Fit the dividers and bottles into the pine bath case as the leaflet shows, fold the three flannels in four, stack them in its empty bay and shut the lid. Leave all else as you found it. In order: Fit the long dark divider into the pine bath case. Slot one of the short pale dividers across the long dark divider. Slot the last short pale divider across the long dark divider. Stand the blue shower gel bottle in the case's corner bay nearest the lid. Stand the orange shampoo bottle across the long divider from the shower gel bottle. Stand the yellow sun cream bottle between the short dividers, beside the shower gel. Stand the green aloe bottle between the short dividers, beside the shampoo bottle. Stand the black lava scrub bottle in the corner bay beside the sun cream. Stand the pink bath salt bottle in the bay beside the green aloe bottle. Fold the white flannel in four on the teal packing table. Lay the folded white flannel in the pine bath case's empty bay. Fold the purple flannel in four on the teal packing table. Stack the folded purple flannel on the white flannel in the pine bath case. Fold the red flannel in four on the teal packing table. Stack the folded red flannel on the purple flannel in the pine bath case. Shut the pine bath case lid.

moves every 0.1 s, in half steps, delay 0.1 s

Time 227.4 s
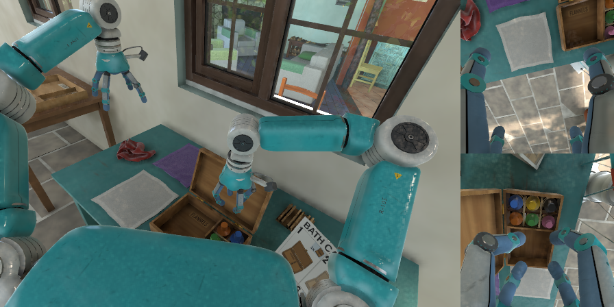C537 R509618348500600500404500473042t500473623i528500623m500528623r473500623e580554335 L421576403500600500600500491126t500573623i573500623m500427623r427500623e387556349

B487507576
B486509586
R500498498 B486510596
L498498498 B486512601
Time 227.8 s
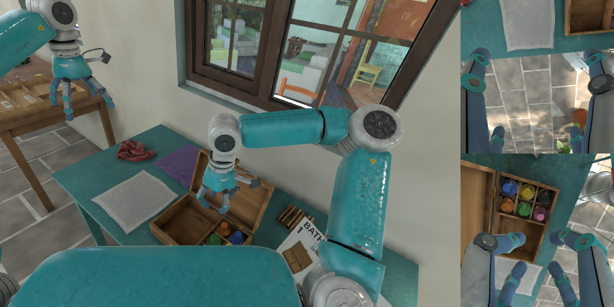C537 R498618347500600500410500457042t500473623i528500623m500528623r473500623e570555345 L402576386500600499600500508126t500573623i573500623m500427623r427500623e378556327

B485514605
R500498500 B485516608
L500496498 B485518610
L498498500500498500500 B485521610
